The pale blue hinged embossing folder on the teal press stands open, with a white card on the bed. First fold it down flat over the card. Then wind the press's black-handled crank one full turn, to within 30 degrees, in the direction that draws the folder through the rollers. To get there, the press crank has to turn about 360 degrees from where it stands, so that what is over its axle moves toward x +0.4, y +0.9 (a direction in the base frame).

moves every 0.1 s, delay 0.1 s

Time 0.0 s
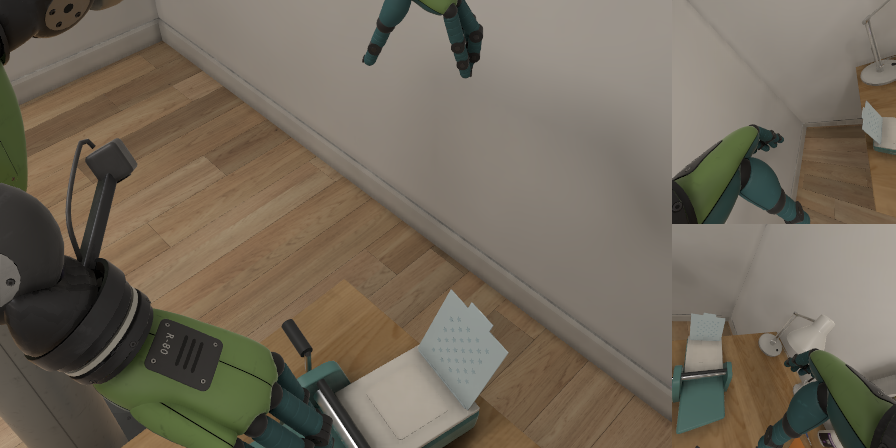C549 R479614300500600500598500482096t515488623i521606624m504606625r487607622l472604602e394602257 L524617417500600500402500518096t515512623i521394624m504394625r487393622l472396602e466605490

hold
Rm500498500
Ri498500500m500481499r500489501l500498501
Ri496500500m500456485r500458494l502476507
Ri495500500m502445462r502437467l506446496
Rm502458456r503449447l507439468
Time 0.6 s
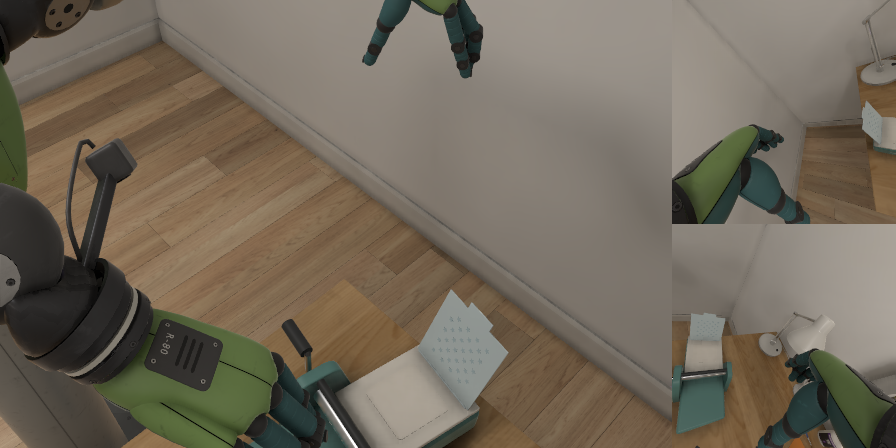C549 R479614300500600500598500482081t515488623i517606624m504562610r488563614l474578609e394602257 L524617417500600500402500518096t515512623i521394624m504394625r487393622l472396602e466605490

Ri498500500m502482468r502476456l505460455
Rr501496479l501489465
Rm500499494l500501483
Ri500499500m500500496r500501495 Lr500501500
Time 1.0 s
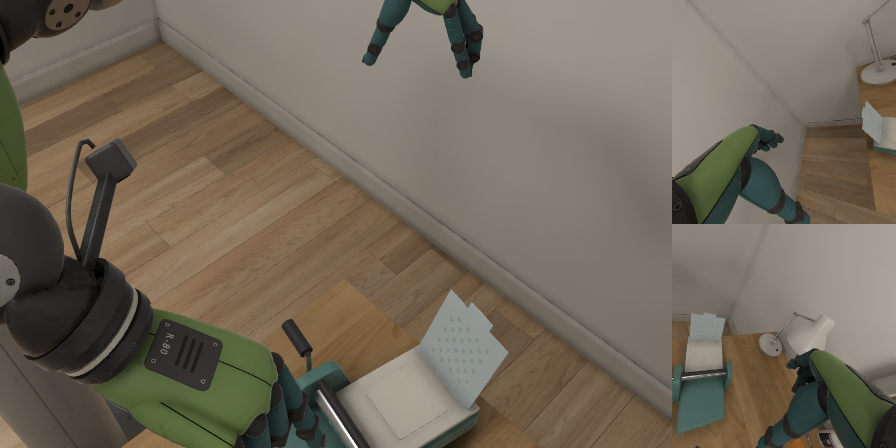C549 R479614300500600500598500482072t515488623i516605624m506544578r490539570l478539563e394602257 L524617417500600500402500518096t515512623i521394624m504394625r487393622l472396602e466605490

R500503503499499500500t500506501i500494501l501500496 L501502498500501500500t500494501i500506501m500506500r500506500l500504502
R499507507498498500500t500511501i500489501 L503506494500503500500t500489501i500511501m500512500r500512500l500509504
R499514514495495499500t500512501i499485501r500500499 L507511487500506500500t500488501i500512501m500512500r500512500
R498522522492492498500t500513500i500486500 L511517480500509500500t500487500i500512500m500512500r500512500
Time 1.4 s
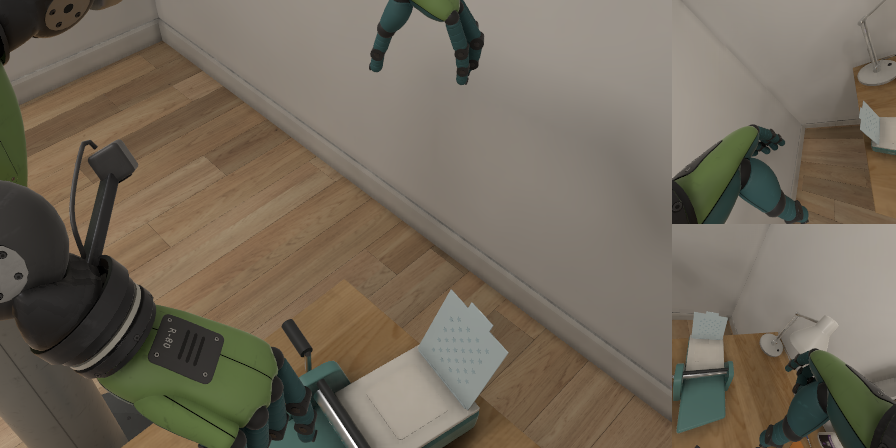C549 R479617303500600496599499486056t515498624i515594625m506544575r490540566l479539559e394603258 L526620414499600500403499523082t515502624i521405626m504404625r487404622l472403606e467604490

R498530529490490498500t500513500i500487500 L515522474500512500500t500494501i500502500m500501500r500506500l501505503
R497536534488488498500t500513500i500488500 L518526469500515500500t501479500i500510500m500506500r500505500l501506503
R497538537487487498500t500513500i500487500 L519529466499516499500t500497500i500503500r500503500
R497538537487487497500t500511500i500488500 L518529465499516499500t500490499i500505500m500504500
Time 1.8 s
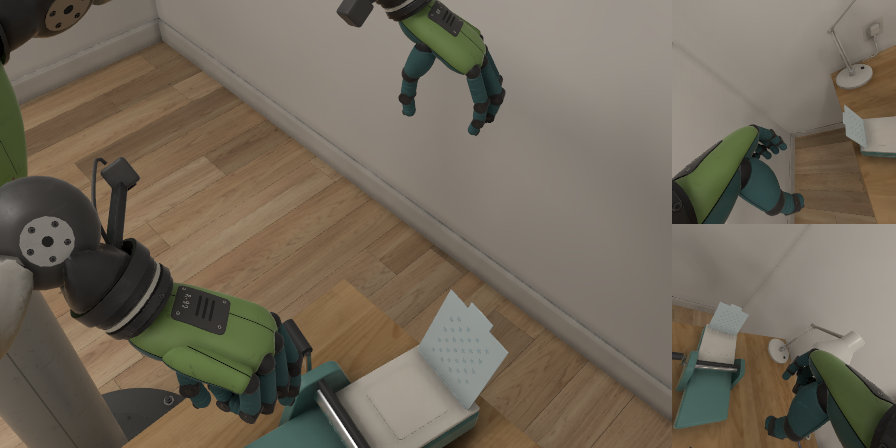C549 R478630314505598481600495501035t515511624i515579625m506544575r490540566l479539559e397607260 L532629403499600501408499540061t516488625i521413626m504410625r488411622l473408608e470596488

R497538537487487497500t500510500i500488500 L518529466499515500500t499507499i500499500m500502500
R496538537487487498500t500509500i500496500e515511517 L519529465499515500500i500499500e525460469
R496538537487487498500t500508500i500496500e517510519 L519530465499516499500
R496538537488487497500t501509498i501488497m500500499r500500499e516512521 L518530465499516499500t500503500
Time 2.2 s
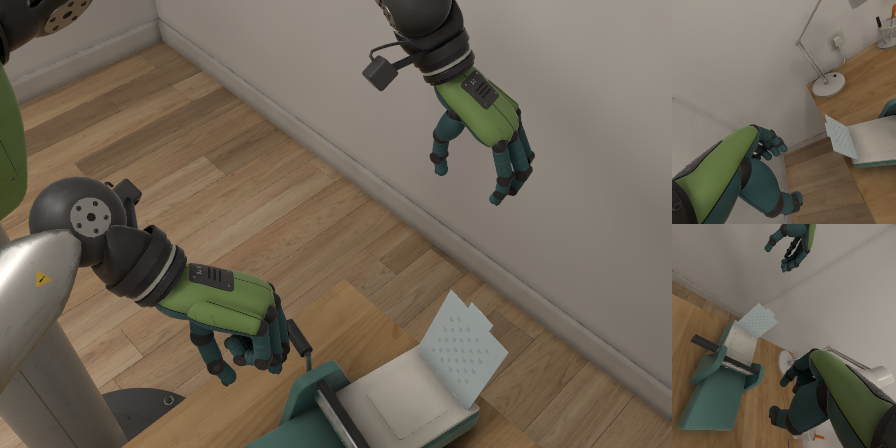C549 R477648332515591462597494524016t515525624i515568625m506544575r490540566l479539559e406614269 L541644386499600501422499563063t515492624i521414626m504413625r488413622l473410609e483574474

R496539537488487497500t500501500i500498500m500499500r500499500 L519529464499516500500
R496539536487487498500t500505499i500496499r500500499 L519529464499516500500e526489451
R497536533488488498500t501517495i502486495m500500498r500500498l500500498 L517527467499515499500e522496454
R497531530490490498500t499500501i499503501m500501500r500501500l500500501 L515524471499513499500e518504461
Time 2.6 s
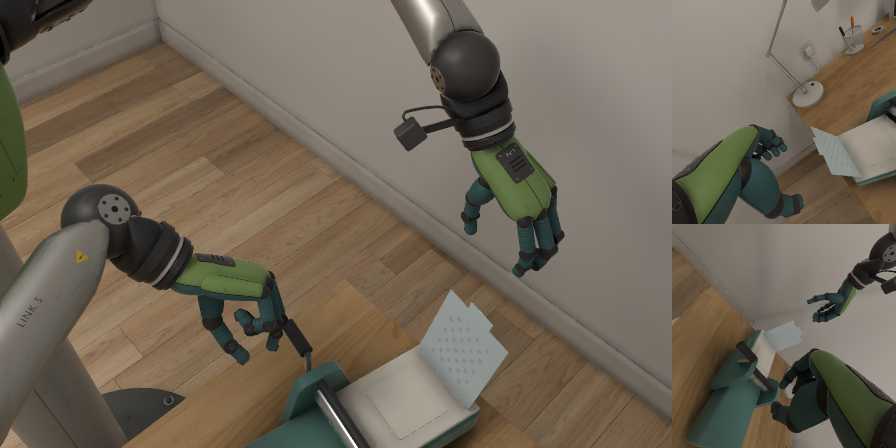C549 R476664347527582449590497543003t516533623i516559623m506543574r490540565l479539559e413620280 L549657371499600500439499579065t515493624i521414626m504413625r488413622l473410609e494569453

R497524523493492498500r500500501l500500501 L512519478499510499500e513509471
R498516515495494499500t499490503m500500501 L508512485499507500500e508508482
R499509508497497500500 L504506492500504500500
R500503503499499500500
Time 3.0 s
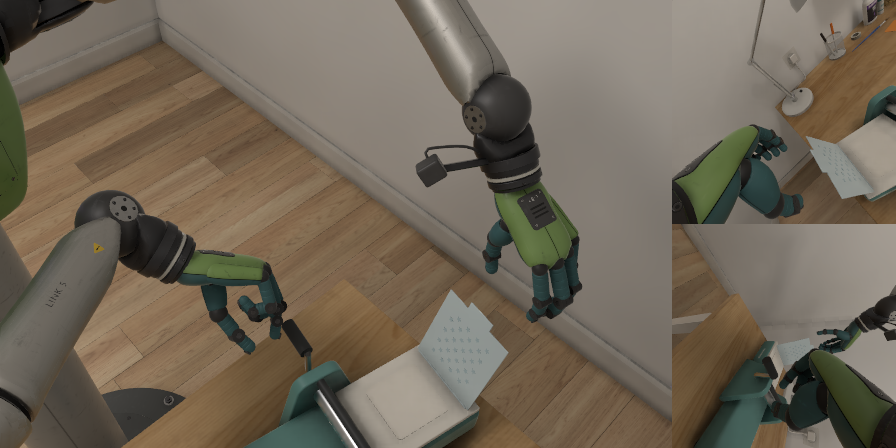C549 R475672354533577445586500551010t515529625i515565625m506544574r490540566l479539560e415623286 L553662365499600500448500585065t515493624i521414626m504413625r488413622l473410609e498572445

L500500499
R499500500
Li500499500
L498502499t500503500i500497500m500497500r500497500l500498499
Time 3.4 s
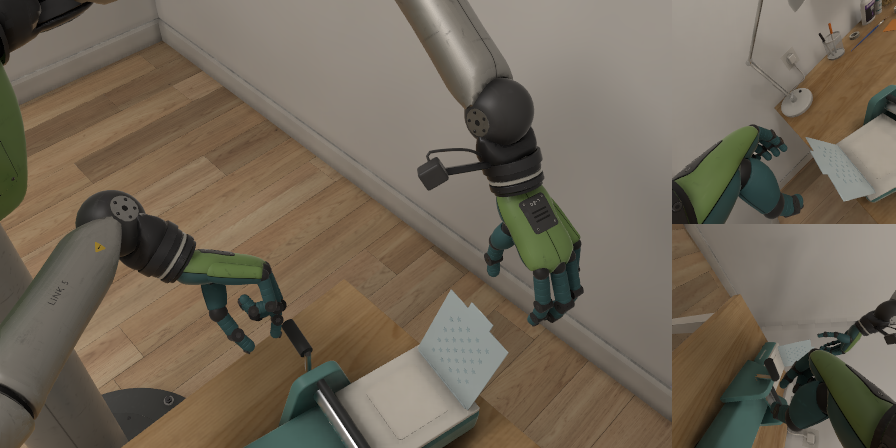C549 R475672355533576445586500552011t515528625i515565626m506544574r490540566l479539560e416623287 L553663364500600500449500586065t515493624i521414626m504413625r488413622l473410609e498572444

R500501499 L495506498
R501502499 L490511495r500498500e501491488
R501503499 L484517492e502487480
R500503499 L479520488
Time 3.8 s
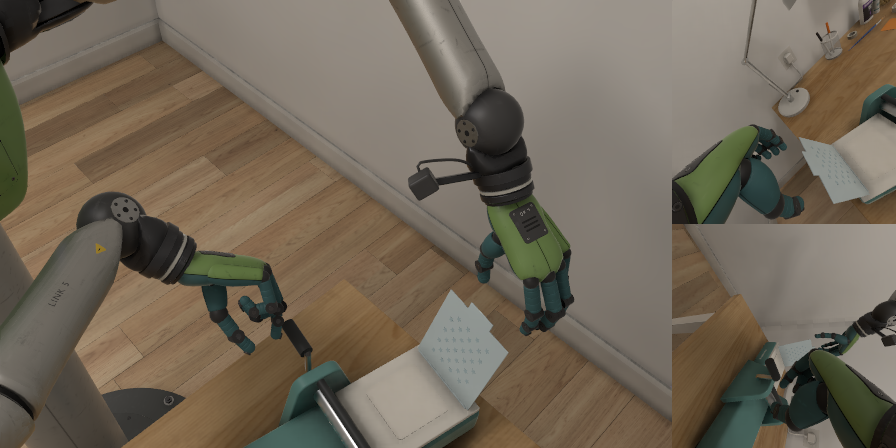C549 R475673354533577445586500552011t515528625i515565626m506544574r490540566l479539560e416623287 L549667362500600500449500586070t515496624i521411626m504410625r488410622l474412609e499569439

R500504499 L474521485
R500504499 L475516486
R500503499 L480509489
R501502499 L485505492
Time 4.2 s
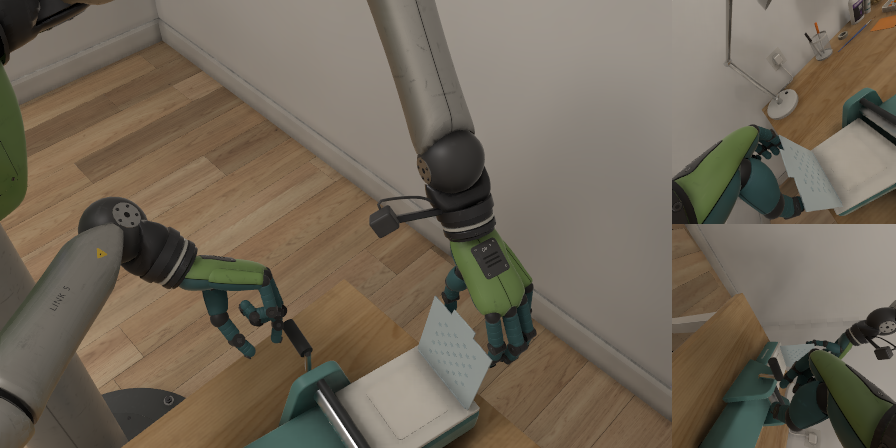C549 R475675354533577445586500552011t515528625i515565626m506544574r490540566l479539560e415624287 L539674356500600500449500586070t515496624i521411626m504410625r488410622l474412609e499560422

L486503492e496490478
R500502499 L485504492e498497490
R500502500 L485505492e500501496
R500502500 L484506492e501504498
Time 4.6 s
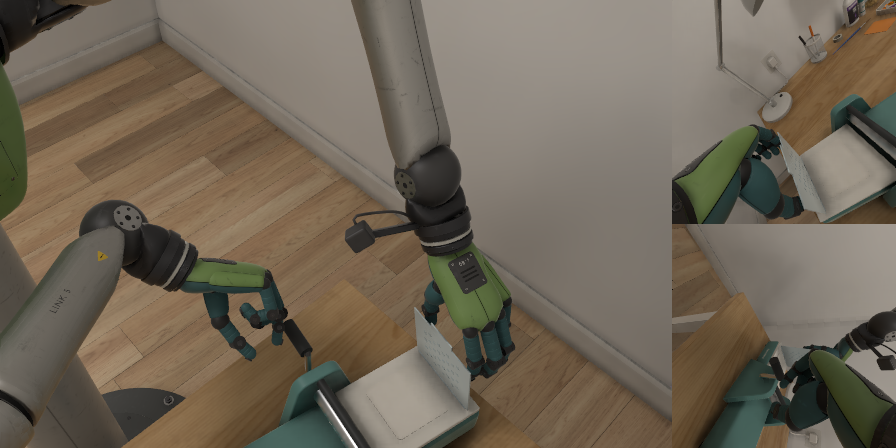C549 R475675354533576445586500552011t515528625i515565626m506544574r490540566l479539560e415624286 L532676353500600500449500586070t515496624i521411626m504410625r488410622l474412609e498558416

R500502500 L487505493499500500500
R500502499 L493503497
hold
R500501500
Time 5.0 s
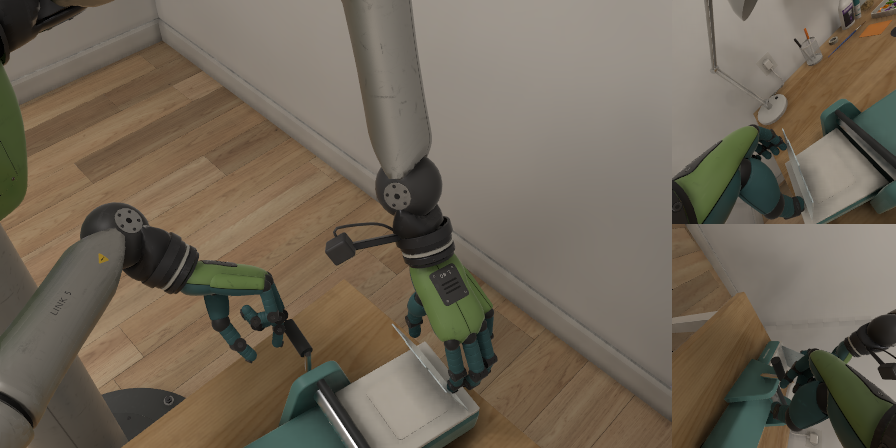C549 R475676353533577445586500552011t515528625i515565626m506544574r490540566l479539560e415625286 L529677351500600499449501586070t515496624i521411626m504410625r488410622l474412609e498559415

hold
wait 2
L501499501
L504495504
L509491509
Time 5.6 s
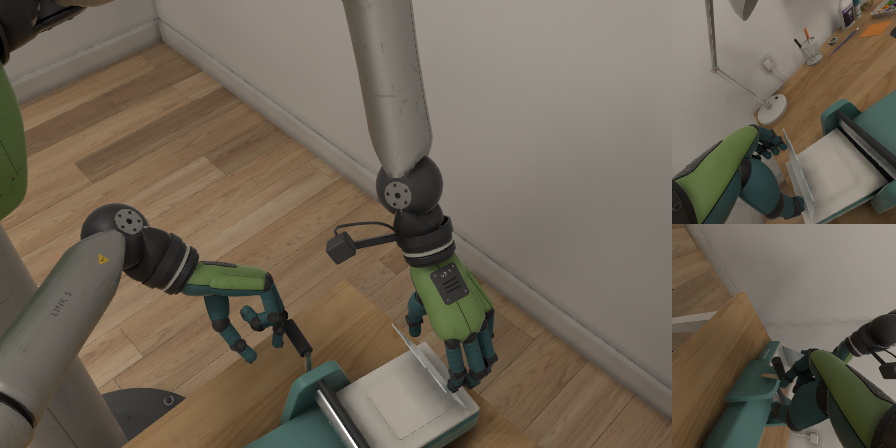C549 R475676353533577445586500552011t515528625i515565626m506544574r490540566l479539560e415625286 L529677351500600499449501586070t515496624i521411626m504410625r488410622l474412609e498559416

L513486514499500499500
L516483519499499499500
L518479524499499498500
L519476528499499498500
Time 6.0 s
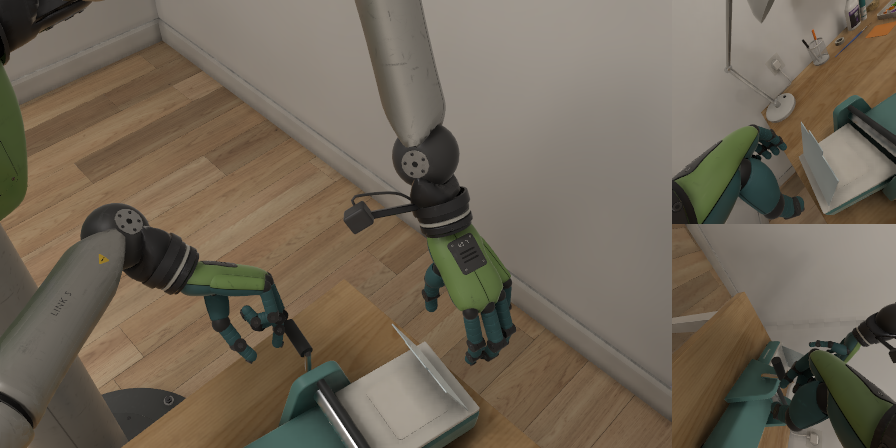C549 R475676353533577445586500552011t515528625i515565626m506544574r490540566l479539560e415625286 L536669359502600498448503585070t515496624i521411626m504410625r488410622l474412609e496556427

L520475534499499499500
L519475539499498499500
L517477542e486500548
L514479543500498500500e484506551
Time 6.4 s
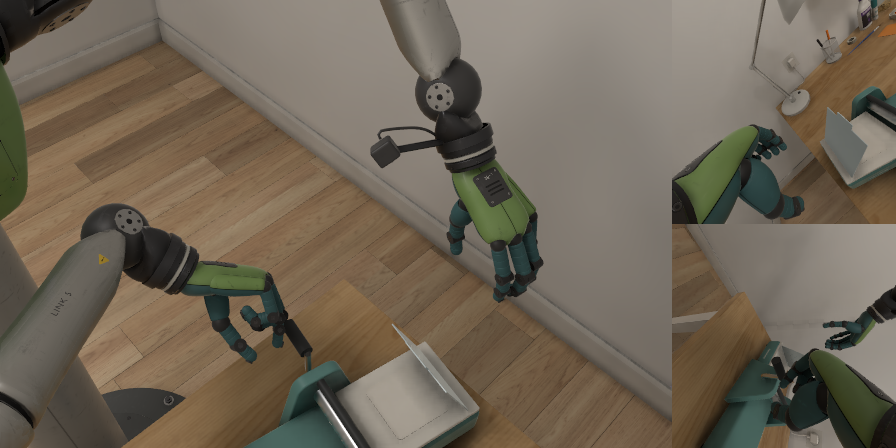C549 R475676353533577445586500552011t515528625i515565626m506544574r490540566l479539560e415625286 L544658376503600496446505584070t515496624i521411626m504410625r488410622l474412609e491554446

L512483547500497500500e482511552
L507489545499497500500e481516550
L503495543499498501500e480524548
L500501539500498502500e480531544
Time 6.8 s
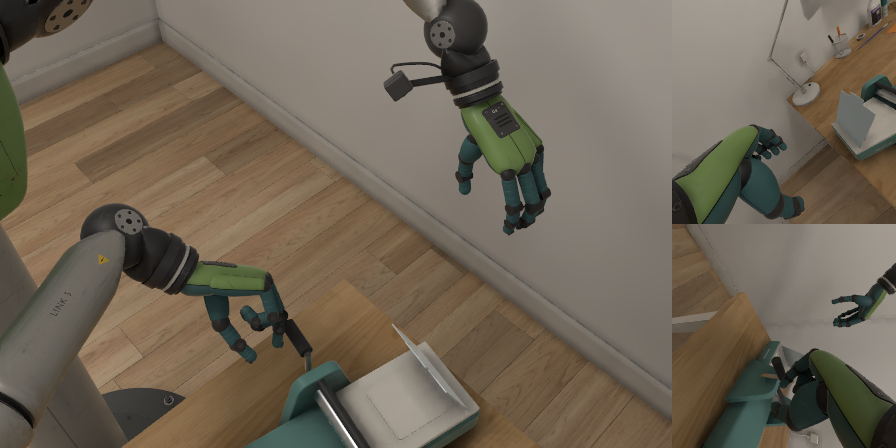C549 R475676354533577445586500552011t515528625i515565626m506544574r490540566l479539560e415625286 L547653395503600495443506582070t515496624i521411626m504410625r488410622l474412609e483561469

L497507535500498503500e481538540
L494513527500499503500e482544534
L493517518500500503500e485549526
L493520509500500503500e488552518
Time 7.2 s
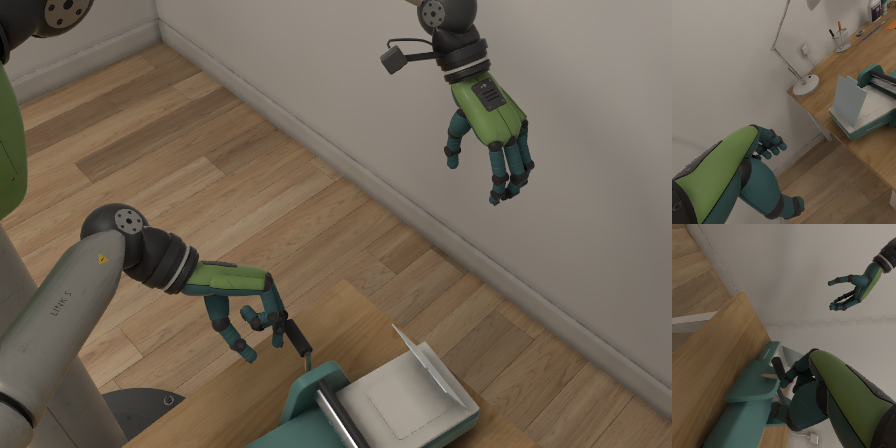C549 R475676354533577445586500552011t515528625i515565626m506544574r490540566l479539560e415625286 L545657406499600494441504581070t515496624i521411626m504410625r488410622l474412609e477575481

L492522499500500503500e492554509
L492523490501501502500e495555501
L494521482501501502500
L495518475501502501500
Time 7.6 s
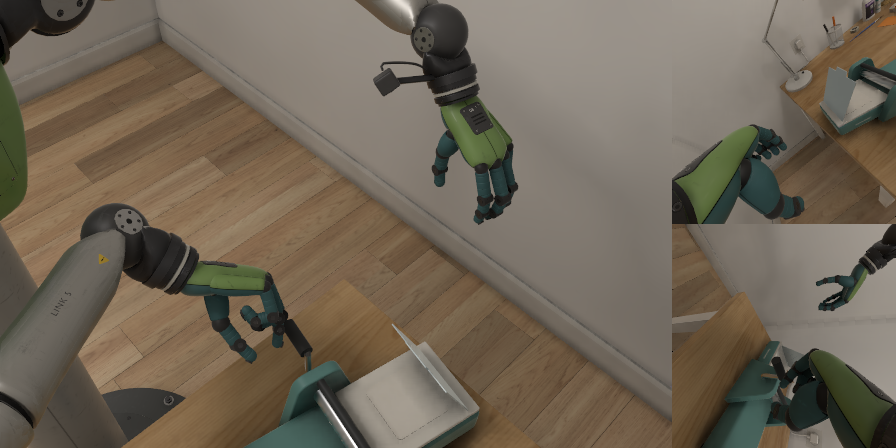C549 R475676354533577445586500552011t515528625i515565626m506544574r490540566l479539560e415625286 L542667404495600495442501581070t515496624i521411626m504410625r488410622l474412609e473599486

L496514469501502500500e505547480
L496510464501502500500e506544475
L497506462501502499500e508538472
L498502462502503498500e509531470
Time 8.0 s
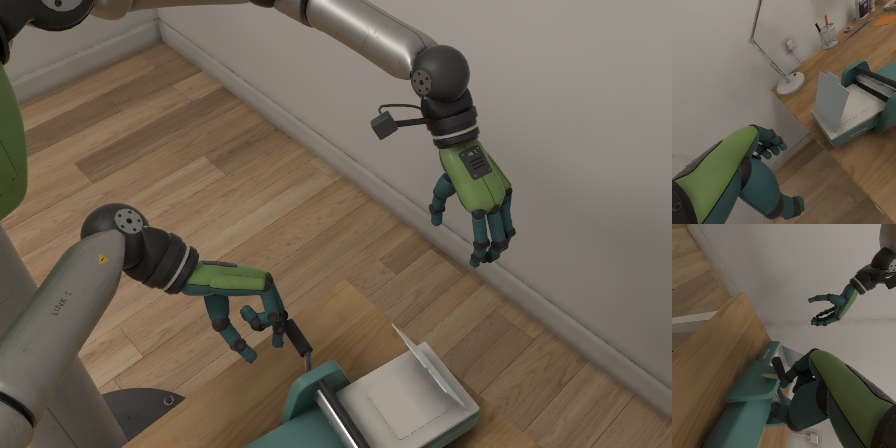C549 R475676354533576445586500552011t515528625i515565626m506544574r490540566l479539560e415625286 L540673388495600497445500583070t515496624i521411626m504410625r488410622l474412609e475624474

L498499463e509526469
L499496466501502498500e509521471
L499495469501502497500e508517474
L499494473e507512477
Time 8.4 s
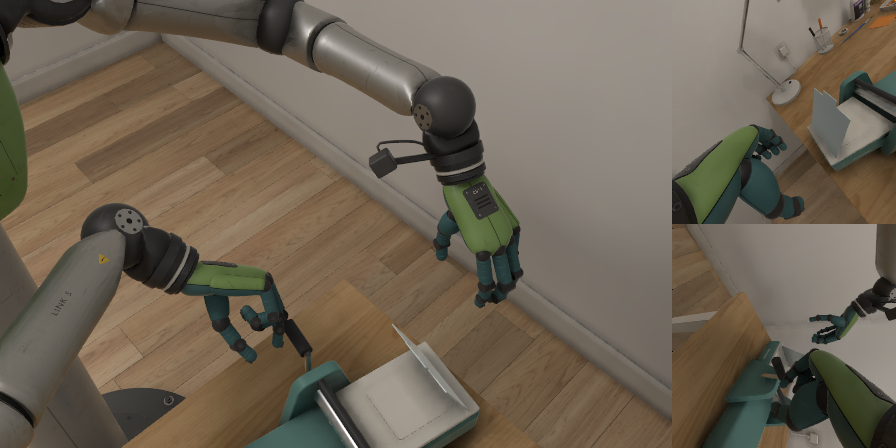C549 R475676354533576445586500552011t515528625i515565626m506544574r490540566l479539560e415625286 L539672374497600499448499585070t515496624i521411626m504410625r488410622l474412609e479632464

L499494478501500498500e505509481
L499495484e504506486
L499496489500501499500e502504491
L499499495
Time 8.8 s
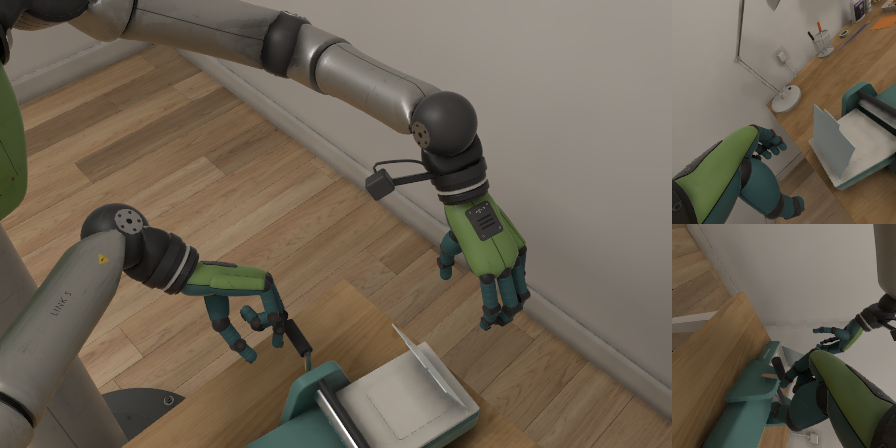C549 R475676354533577445586500552011t515528625i515565626m506544574r490540566l479539560e415625286 L539669365500600500448500586070t515496624i521411626m504410625r488410622l474412609e481637455

hold
L500500500
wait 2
L498501497
L495503492
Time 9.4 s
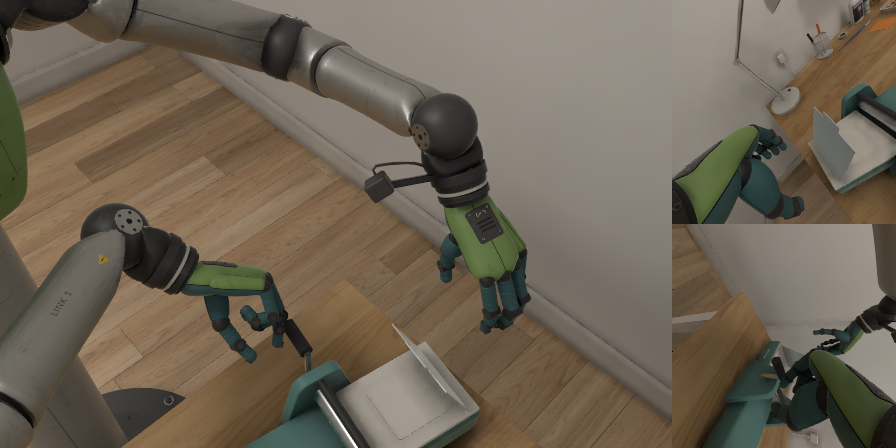C549 R475676354533577445586500552011t515528625i515565626m506544574r490540566l479539560e415625286 L539669364500600500449500586070t515496624i521411626m504410625r488410622l474412609e481637454

R500501499 L491506485
R500502499 L487509480
R500503499 L483511476
R500503500 L480513474
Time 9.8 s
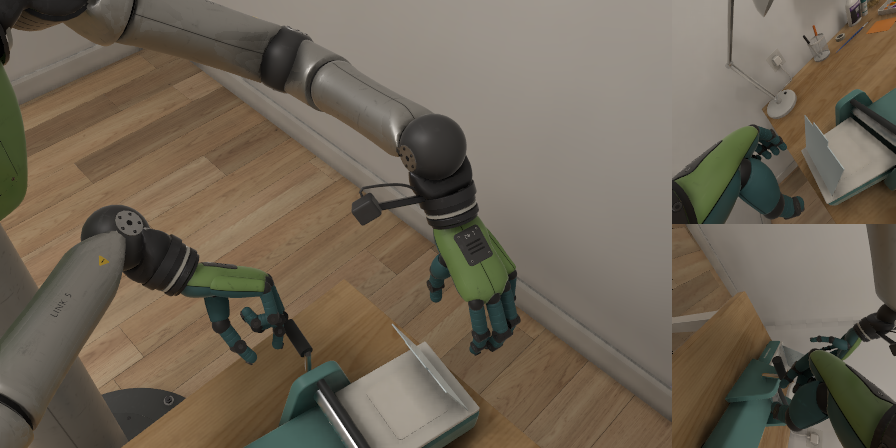C549 R475677353533577445586500552011t515528625i515565626m506544574r490540566l479539560e414625286 L533673356500600500449500586070t515496624i521411626m504410625r488410622l474412609e481641449

R500503500 L479514475
R500503500 L478516479
R501503499 L478518483
R501503499 L480518487
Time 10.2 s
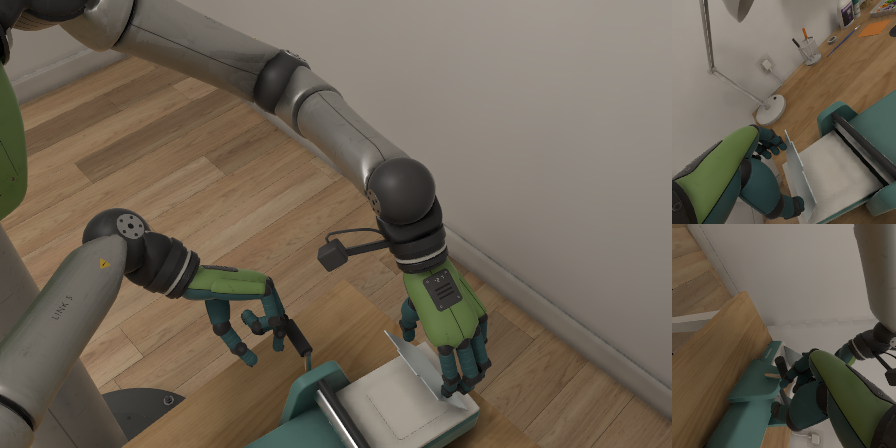C549 R475678353533577445586500552011t515528625i515565626m506544574r490540566l479539560e414626286 L525678347500600500449500586070t515496624i521411626m504410625r488410622l474412609e479645445

R500503499 L483519490
R500503499 L487520492
R500503499 L490519494
R500503499 L493518496
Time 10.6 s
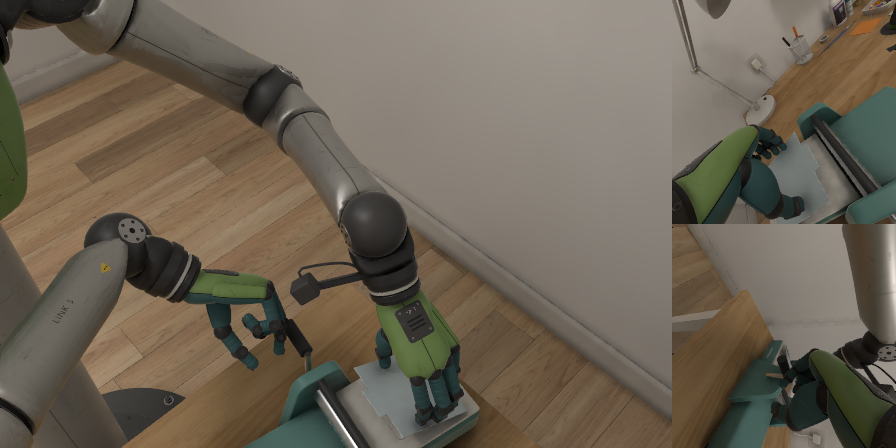C549 R475680353533577445586500552011t515528625i515565626m506544574r490540566l479539560e414626286 L517688343500600500449500586070t515496624i521411626m504410625r488410622l474412609e475651442

R500503500 L495515497
R501502500 L497513498
R500502500 L498510499
R500502499 L499507500
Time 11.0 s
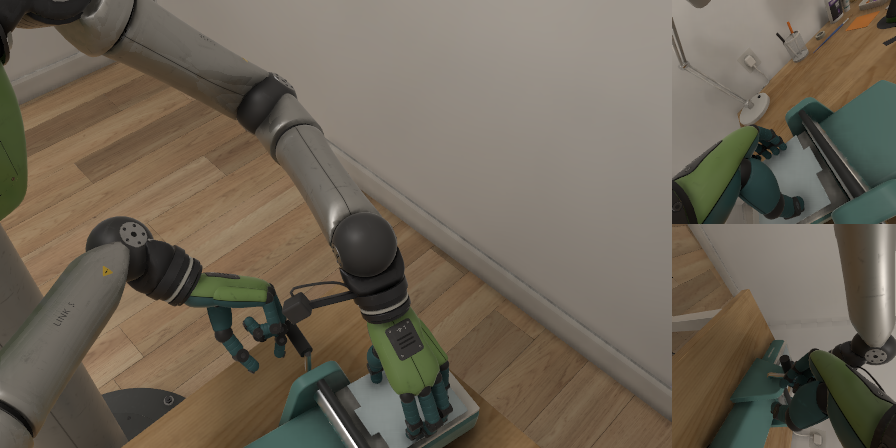C549 R476681352533577445586500552011t515528625i515565626m506544574r490540566l479539560e414627286 L516693342500600500449500586070t515496624i521411626m504410625r488410622l474412609e473653442

L500504500
hold
L500502500
R500501500
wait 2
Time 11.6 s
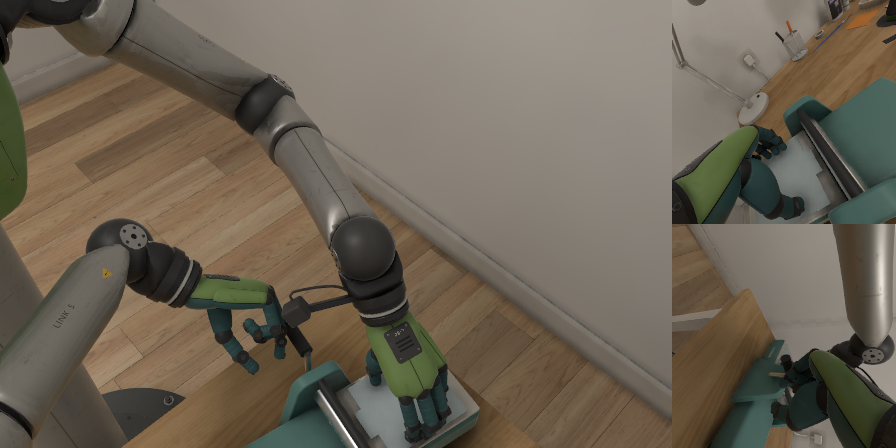C549 R475681352533577445586500552011t515528625i515565626m506544574r490540566l479539560e413627286 L516694341500600500449501586070t515496624i521411626m504411625r488410622l474412609e473653442

R505500503 L498497500t501502501i500497500m500497501r500497500l499494498
R510499506 L497489499m500496501
R516498510e506504512 L495478497t500502500m500497500
R520499512e504511516 L491470495m500499500
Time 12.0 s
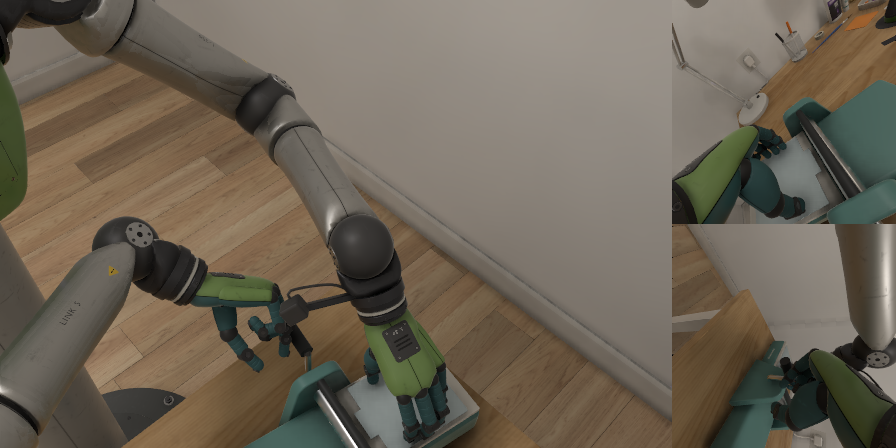C549 R478681354533576445586500551011t515528625i515565625m506544574r490540566l479539560e415628289 L515691341500600500449500586075t515498625i521408626m504408626r487408622l473407608e474652441

R521503513e501517519 L485469493
R520507512i500502500e499519520 L481473490m500501500
R518512511e497521520 L478485487
R516516510e494522519 L478497487
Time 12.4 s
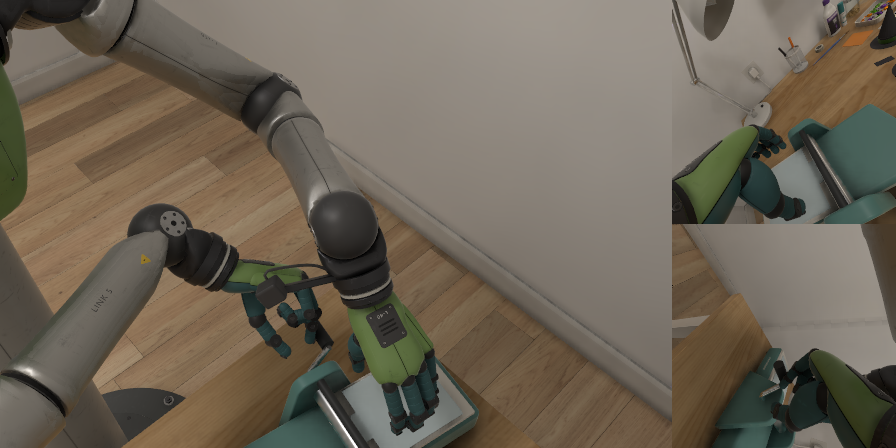C549 R487683359533577445586500551010t515528625i515564625m506544574r490540566l479539560e415636298 L508679337500600500449501586076t515499624i521408626m504408626r487407622l473406608e475652438

R512520508i499503500e491523518 L482505490
R508523505i499503501e489523516 L488511493
R504525502i499504501e486523512 L493513496
R499525499e483523509 L497514499
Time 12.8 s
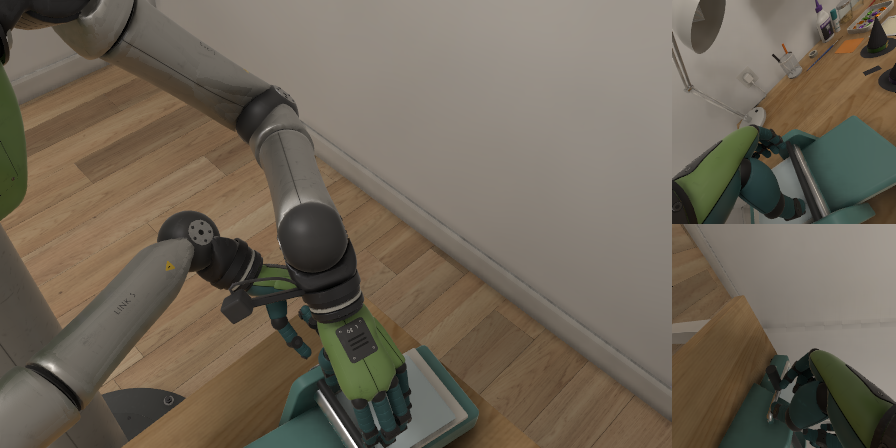C549 R492691362533577445586500551011t515528625i515564625m506544574r490540566l479539560e412643304 L501681334500600500449500586076t515499624i521408626m504408626r487407622l473406608e473654436

R493524496i500502500e480523505 L499512500
R489522493e477522501 L500510500
R486519490e475521498 L500512501
R483515489i500499500e474519495 L500513502t501497501
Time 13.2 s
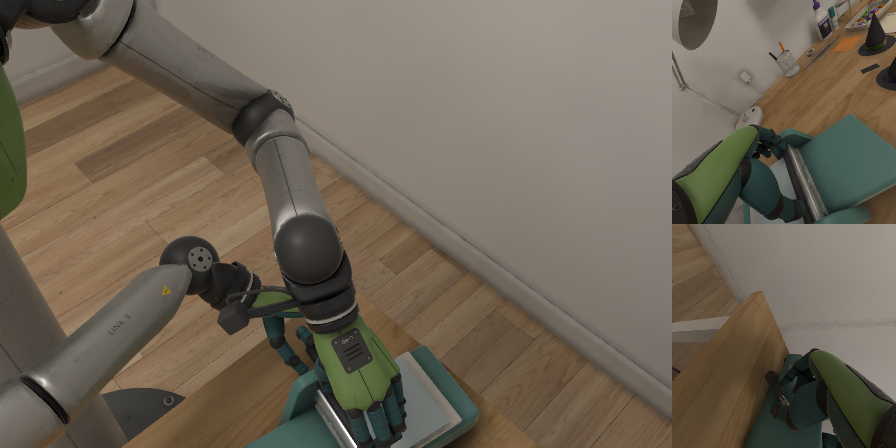C549 R489702360533577445586500552013t515528625i515569626m506544574r490540566l479539560e400655306 L501683333500600500449500586078t514501624i521408626m504408626r487407622l473406608e472655435

R479513487
R477510486i500497499
R481506488i500496499
R488502492i500495499 Lt501492501i500502500m500501500
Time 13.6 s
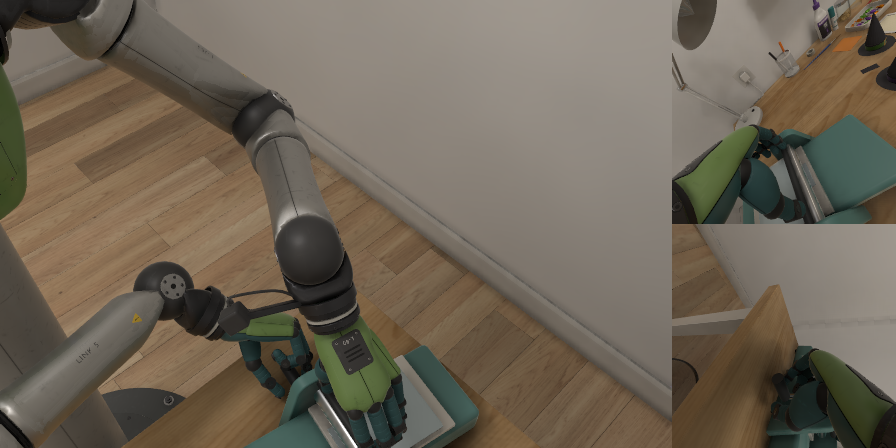C549 R479707355534576445586500552013t515528625i515569626m506544574r490540566l479539560e391660301 L501683333500600500449500586078t514501624i521408626m504408626r487407622l473406608e473655435

R499500498 Lt501486501i500506501m500503500
R506501502i500496499 Lt502481500i499508500m500504499
R506501503
Ri500500501 Lt502483501
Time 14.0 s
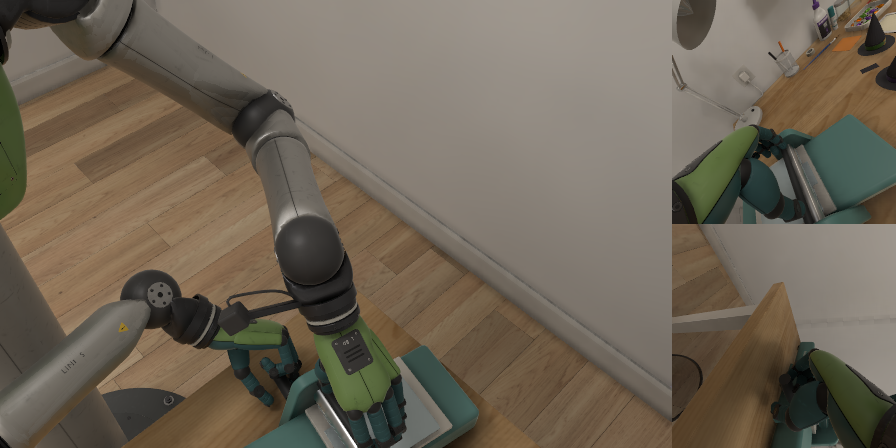C549 R479707354533576445586500552011t515528625i515565625m506543574r490540566l479539560e391660301 L500684333499600500449499586074t513500624i522410626m504411625r487407622l473406608e473655435

Ri500501501 Lt502487501i499503500m500499500
Lt502491501i499500501
L501513502499499499500t502493500i499499500m500498500
Lt502494501i499498500
R502501500 Lt502495501m500498501
Lt502495501i499497500
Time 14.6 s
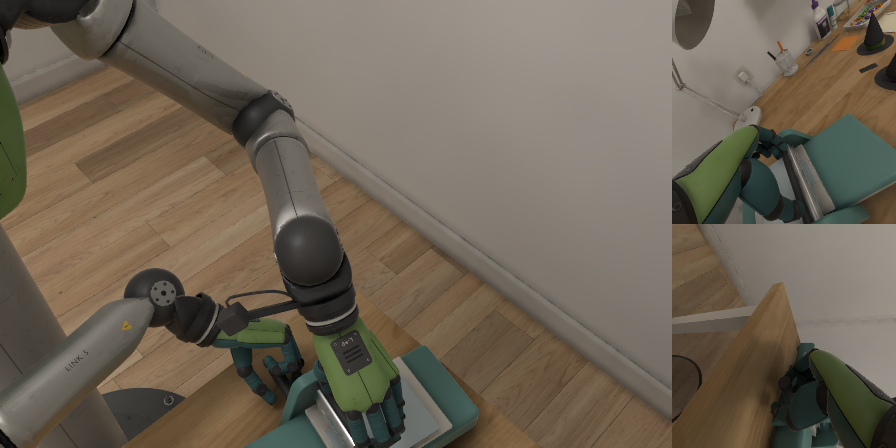C549 R479707355533576445586500552011t515528625i515565626m506543574r490540566l479539560e391660301 L500684333499600501449499586074t513500624i522412626m504410625r487407622l473406608e473655435

Lt502496501
Lm500499500
hold
Lt502497501
Rt500506500i500494500
hold
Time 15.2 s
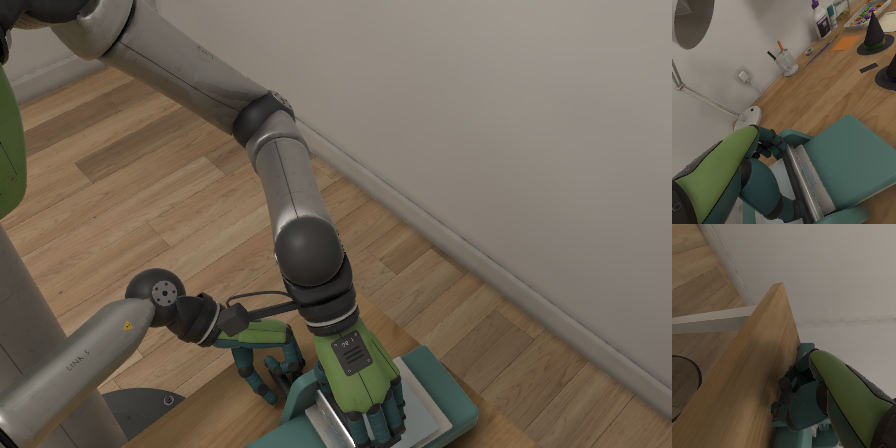C549 R479707355533576445586500552010t515529625i515565626m506543574r490540566l479539560e392660301 L500684332499600501449499586076t513500624i522411626m504409626r487407622l473406608e473655435

Rt500506500i500493500 Lt502494501i499499500
Rt500505500i501493500 Lt502491501i499500500m500501500
Rt500505500i501493500 Lt502490501i499501500
Rt500505500
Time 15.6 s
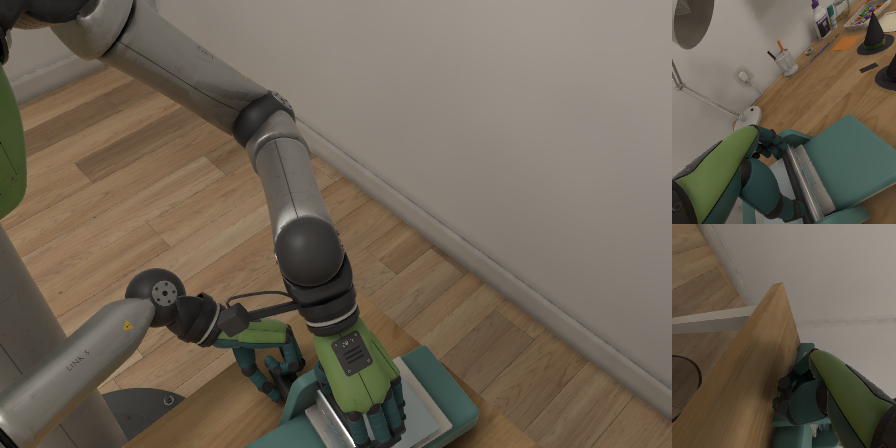C549 R479707355533576445586500552000t515536625i516557627m506543574r490540566l479539560e392660301 L500684333499600501449499586075t513500624i522411626m504409626r487407622l473406608e473655435

Rt500505500i500498499
Rt501507497i502489496 Lt502491501
Rt502524490i505473488m500500498r500501498l500500498 Lt502492501i499501500
Rt505537479i508462477m500500497r500500497l501500497 Lt502493501i499500500
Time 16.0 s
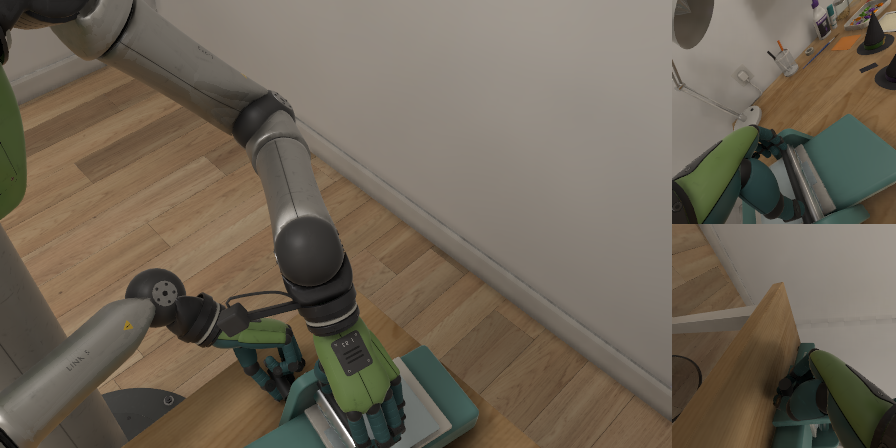C549 R479707354533576445586500552000t515540624i517552625m506544574r490540566l479539559e392660301 L500684333499600501449499586075t513500624i522411626m504410626r487407622l473406608e473655435

R498499499t506540475i509460473m500500497
R494496496i509462474m500500497r500500497l501501497 Lt502494501m500499500
R492491495t506538476m500500497r500500497
R492487495t506537477m500500497l500500498
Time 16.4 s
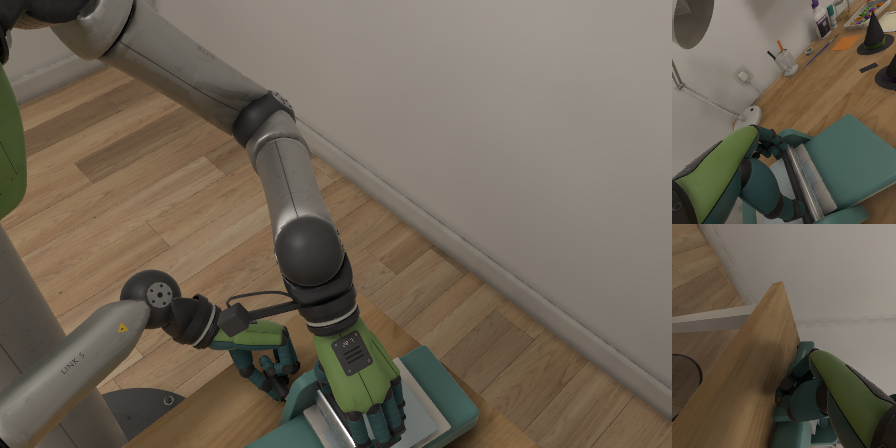C549 R478706353533577445586500552000t515543623i517551625m506544570r490540562l479540556e391660300 L500684333499600501449499586075t513500624i522411626m504409626r487407622l473406608e473655435

R493483496m500500497r500500497l500500498
R496480497t507536478m500500497l500500498 Lt502492501m500501500
R499475500i509460473m500500497r500501497l500501498 Lt502491501i499501500
R502473502m500500497l500501498e508493496
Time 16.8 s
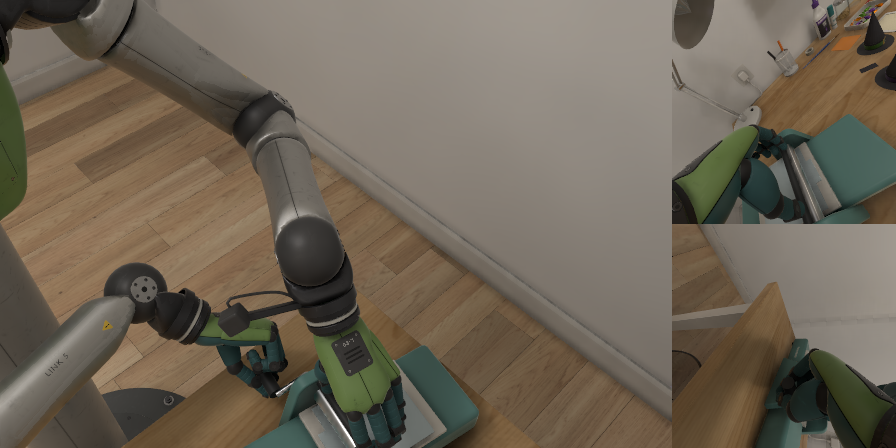C549 R475698352533576444586501551000t514544622i517551625m506544565r490540559l479540553e390659296 L500684333499600501449499586075t513500624i522411626m504409626r487407622l473406608e473655435

R506475504r500501498e511492498
R508476506m500501498l500501499e512493502
R511478508t508535478r499501499l500501499 Lt502492501i499500500
R513480509 Lt502493501
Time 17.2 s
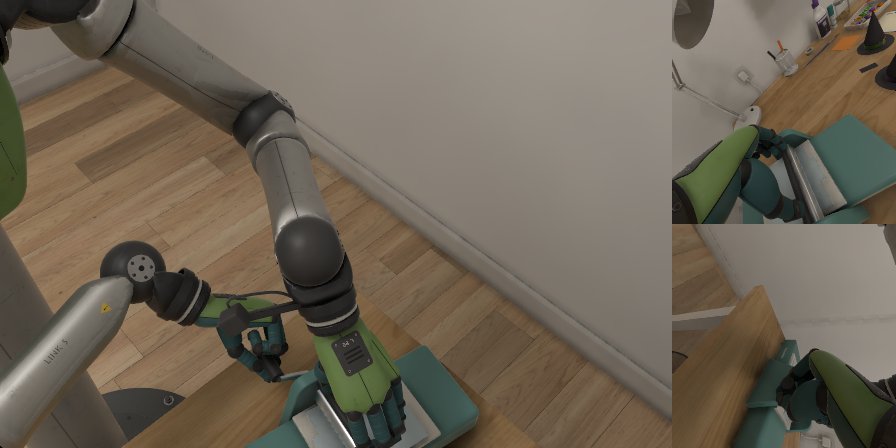C549 R477690353533576444586501552000t514544622i517551625m506545563r490541557l478541551e394656297 L500684333499600501449499586075t513500624i522411626m504410626r487407622l473406608e473655435

R515484510r500501499 Lm500499500
R517486512r500501499 Lt502494501
R517490511
R514493510i509461474
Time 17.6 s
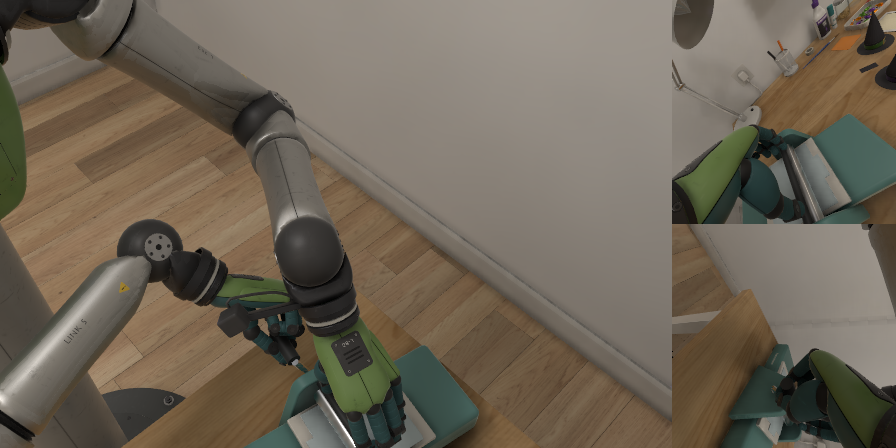C549 R483686357533576444586501551000t514542623i517550625m506545562r490542556l478542551e399654301 L500684332499600501449499586076t513500624i522411626m504409626r487407622l473406608e473655435

R510494508t508537477i508462474 Lt502492501
Rr500501500 Lt502491501i499501500m500501500
R504496504t509538477
Ri508463475
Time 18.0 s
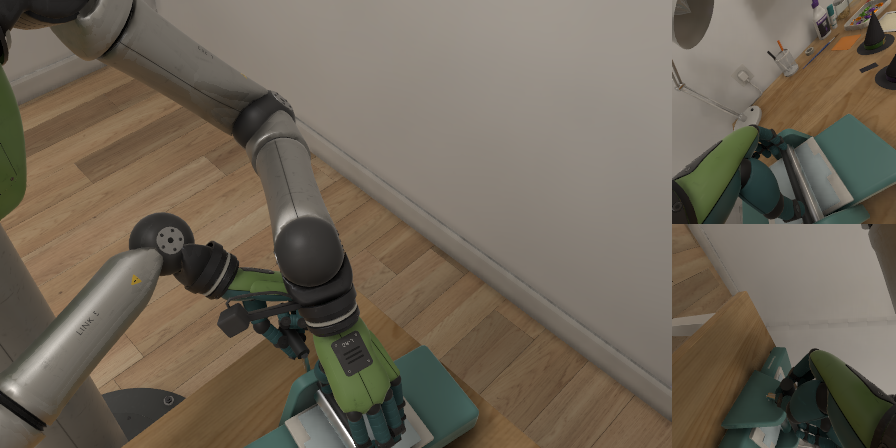C549 R485685358533576444586501551000t514542623i517550625m506545562r490543556l478542551e401654302 L500684332499600501449499586075t513500624i522411626m504409626r487407622l473406608e473655435

hold
L501501500500500500500
hold
L501501500
Li499500500
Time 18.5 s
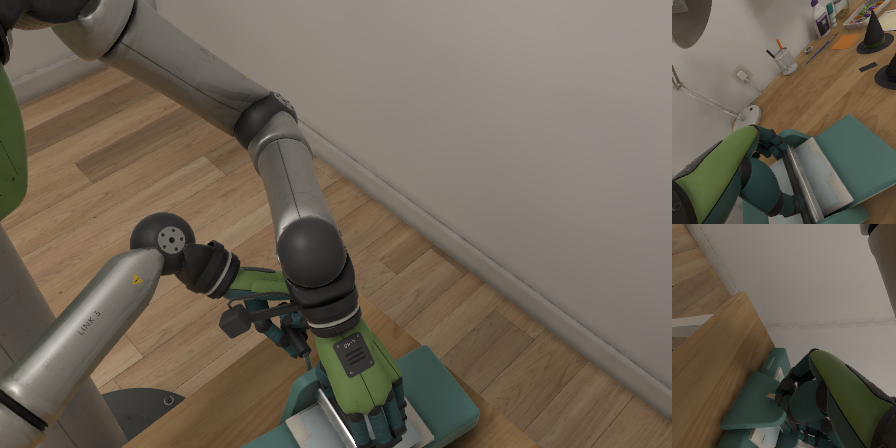C549 R485685358533576444586500552000t515542623i517550625m506545562r490543556l478542551e401654303 L500683332499600502449497586069t514494625i522411626m504410626r487407622l473406608e473655434

Lt501498500
hold
Ri509463475 L500500500500500500500
Rt509537476i509464475
Rt509536476i509465475
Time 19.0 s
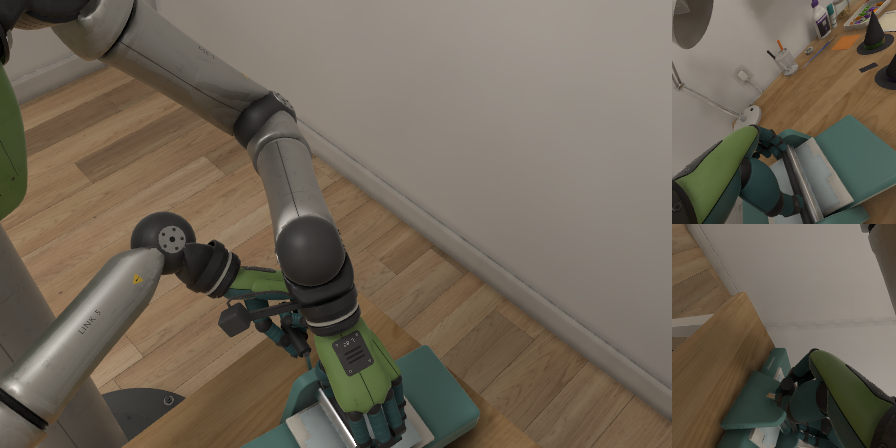C549 R486685358533576444586500552000t515542623i517550625m506545562r490543556l478542551e401654303 L500683332499600502449497586068t514493625i521411626m504410626r487407622l473406608e473655434

Rt509535476i509466476
R501497502 L500500500500500500500
Rt508534476i509468477
Ri509470478
Rt508533477
R500500502t505523485i506480488 L500502501t501500500m500499500
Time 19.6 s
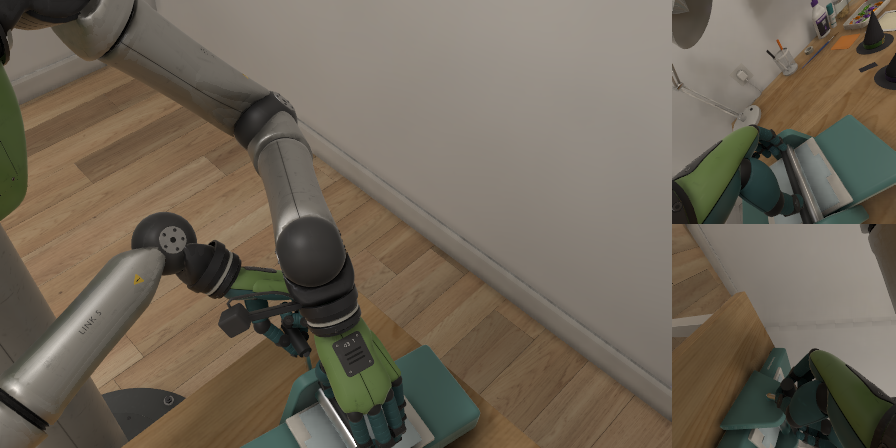C549 R486685358533576445586500552000t516541621i517549623m506545562r490543556l478542551e401654303 L500683332499600502449497586068t514493625i521411626m504410625r487407622l473406608e473655434

R499500501t500502496i502499499 L500507502499500499500t501505500i500495500m500495500r500496500l500497499
R498499501t499493499i501508503 L500512503498499499500t500514499i500491500m500488500r500490500l499492496
R497498501t499492499i501509503 L500512503499499499500t500518499i500485499m500485500r500490500l499490495
R496499503t499492500i500508502 L499510504t500519498r500492500
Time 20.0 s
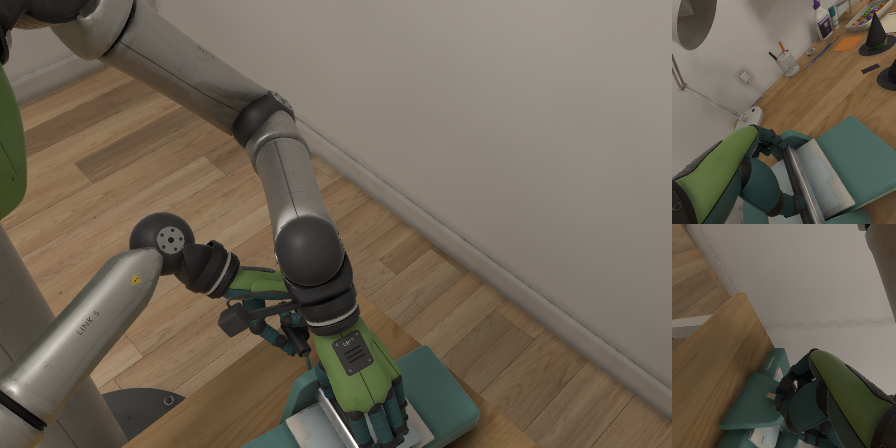C549 R485685358534576445586499552000t515536619i518555626m506545562r490543556l478542551e401654303 L501683332500600501448499586085t514501625i521401626m503399626r487399622l472401605e473655434

R496500505t499496501i499503500 L499507504t501516496i500493498r500494500
R495499508t500493502i498508500m500499504r500498503l500499503 L500500502t501510496i500495498m500494499
R493498511t500488503i498513500m500498507r500499503 L500492501t500510496i500495498m500494499
R491497514t500484503i498518500m500499508r500498507l501498506 L501485502t500511496i500494498m500494499
